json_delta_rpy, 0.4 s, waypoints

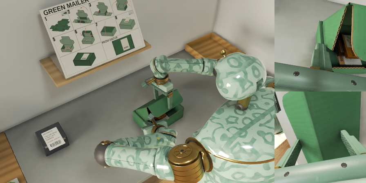R 501 -32 916, -16 0 -99, 99 3 -16, 89. L 486 85 848, 87 -13 -48, -15 -99 0, 0. Base. Camera -250 655 1982, 58 -41 -70, -59 -80 -2

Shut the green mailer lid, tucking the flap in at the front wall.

{"right": {"position": {"x": 4.3, "y": -1.3, "z": -18.9}, "rotation": {"roll": 0.7, "pitch": -16.0, "yaw": -0.9}, "grip": 0.56}, "left": {"position": {"x": -0.2, "y": -0.1, "z": -5.1}, "rotation": {"roll": 0.2, "pitch": 0.7, "yaw": 0.0}}, "base": {"forward": 0.2, "left": 0.1, "turn_left": 0.0}}
